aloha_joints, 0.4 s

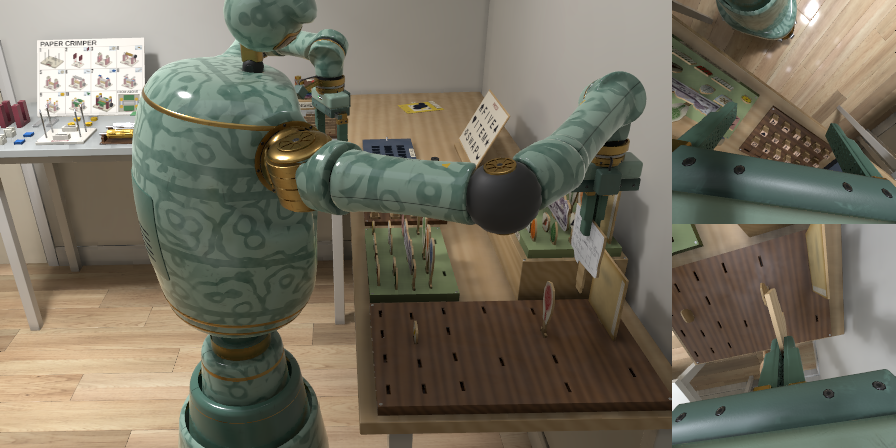R joints 112 65 -92 91 -128 125 -83, 495 -413 249, 1 -1 -100, 91 -42 1, 3. L joints 113 61 -90 141 -113 113 -137, 320 222 220, 0 0 -100, 0 100 0, 110. Torso joints 308. Base. Camera -249 -1078 748, 36 81 -47, 91 -42 -2
[1.965, 1.065, -1.578, 2.463, -1.973, 1.966, -2.383, 1.00, 1.952, 1.129, -1.606, 1.582, -2.236, 2.173, -1.441, 0.03, 0.308, 0.000, 0.000, 0.000]

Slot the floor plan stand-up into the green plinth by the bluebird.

[1.965, 1.065, -1.579, 2.462, -1.974, 1.965, -2.384, 1.00, 1.897, 1.070, -1.517, 1.855, -2.191, 2.183, -1.106, 0.00, 0.308, 0.000, 0.000, 0.000]
